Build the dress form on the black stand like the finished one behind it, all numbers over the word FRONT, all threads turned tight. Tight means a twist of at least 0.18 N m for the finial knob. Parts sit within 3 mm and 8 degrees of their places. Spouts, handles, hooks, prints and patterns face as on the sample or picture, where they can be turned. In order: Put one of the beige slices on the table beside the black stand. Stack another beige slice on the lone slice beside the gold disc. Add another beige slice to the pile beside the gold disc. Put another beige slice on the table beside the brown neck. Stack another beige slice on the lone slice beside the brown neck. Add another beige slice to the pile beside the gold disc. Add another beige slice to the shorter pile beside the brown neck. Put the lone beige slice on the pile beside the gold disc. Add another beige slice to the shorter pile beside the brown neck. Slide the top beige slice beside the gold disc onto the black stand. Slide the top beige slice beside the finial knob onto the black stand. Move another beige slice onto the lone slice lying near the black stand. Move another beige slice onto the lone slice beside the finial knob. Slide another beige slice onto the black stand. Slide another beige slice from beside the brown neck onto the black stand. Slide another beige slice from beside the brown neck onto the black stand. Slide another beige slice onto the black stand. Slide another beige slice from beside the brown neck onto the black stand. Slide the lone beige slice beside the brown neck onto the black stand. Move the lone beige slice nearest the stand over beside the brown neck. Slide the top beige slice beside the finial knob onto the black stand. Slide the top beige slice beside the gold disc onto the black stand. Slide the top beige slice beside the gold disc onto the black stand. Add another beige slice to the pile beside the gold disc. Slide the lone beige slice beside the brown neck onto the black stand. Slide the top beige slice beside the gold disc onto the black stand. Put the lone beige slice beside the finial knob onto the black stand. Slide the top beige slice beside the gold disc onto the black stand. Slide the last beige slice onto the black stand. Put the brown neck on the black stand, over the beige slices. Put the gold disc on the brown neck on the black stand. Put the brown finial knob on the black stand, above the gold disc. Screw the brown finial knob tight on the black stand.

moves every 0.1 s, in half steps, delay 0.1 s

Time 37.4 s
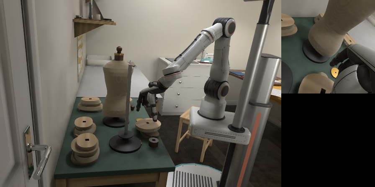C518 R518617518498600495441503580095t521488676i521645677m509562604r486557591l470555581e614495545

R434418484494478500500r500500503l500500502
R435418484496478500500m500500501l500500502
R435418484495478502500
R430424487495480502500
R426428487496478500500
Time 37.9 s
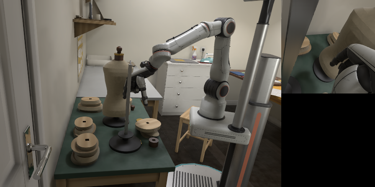C518 R501597514500600490427507568094t521488676i521645677m509562605r486557594l469555584e615495547

R418440486496478500500
R410460490496478500500
R403486491498476499500
R400512492500476500500
R406538495501478503500
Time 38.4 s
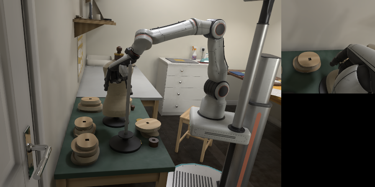C518 R478584510505599488414510550095t521488676i521645677m509562606r486557594l469555584e601498543

R415556500504480506500
R424568503504480508500
R427574507504480508500
R431576508504480508500
R433578509505480508500
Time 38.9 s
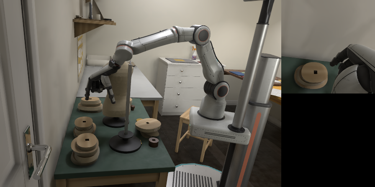C518 R455599510506600493406508532095t521488676i521645677m509562606r486557594l469555584e580507538

R434578510505480508500
R435580508504482508500
R444576507504484508500
R462566505502488505500
R480550503502494505500
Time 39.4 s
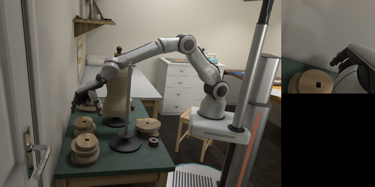C518 R437620512503600499401503515095t521488676i521645677m509562606r486557594l469555584e563520537

R493536502
R500522500
hold
hold
R504498501
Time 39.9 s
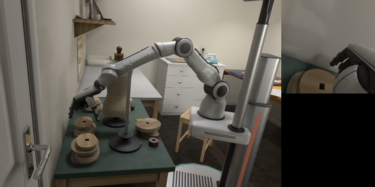C518 R433629512501600500401501512095t521488676i521645677m509562606r486557594l469555584e559525536

hold
R502506501t500506500i500490501
R502516501t500512500i500485501
R502524501498502499500t500512500i500485501
R502524501t500511500i500488500
